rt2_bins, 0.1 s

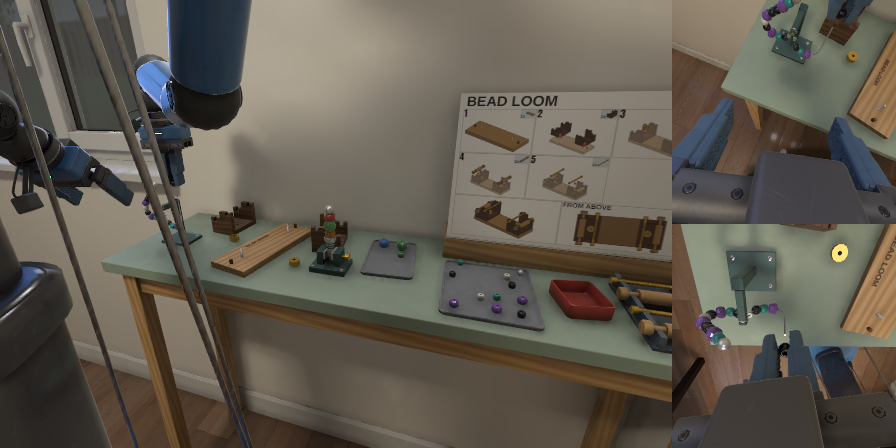R 520 38 997, 0 0 -100, -24 -97 0, 13. L 372 127 1008, 67 -15 -73, -22 -98 0, 94. Base. Camera -312 -246 1197, 92 -10 -37, -11 -99 -2

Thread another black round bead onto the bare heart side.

0 128 128 126 128 128 128 255 128 128 128 128 128 128 0 128 128 128
